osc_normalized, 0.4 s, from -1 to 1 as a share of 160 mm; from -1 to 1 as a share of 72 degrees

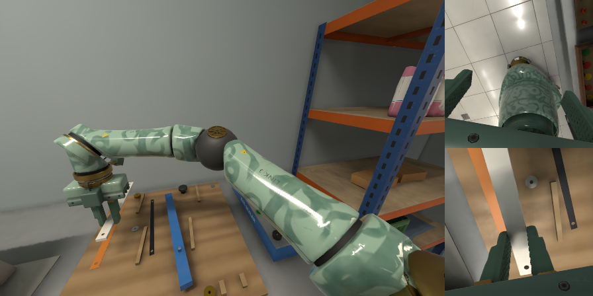R 649 -76 106, 0 1 -100, -50 -87 0, 21. L 331 350 63, -7 -1 -100, 49 -87 -3, 110. Base. Head -46 20. Camera 222 -67 422, 65 -67 -35, -72 -70 0

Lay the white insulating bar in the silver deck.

[-0.009, -0.020, 0.013, 0.000, -0.006, -0.017, 1.00, 0.000, 0.000, 0.000, 0.000, 0.000, 0.000, -1.00, 0.000, 0.000, 0.000, 0.000, 0.000]
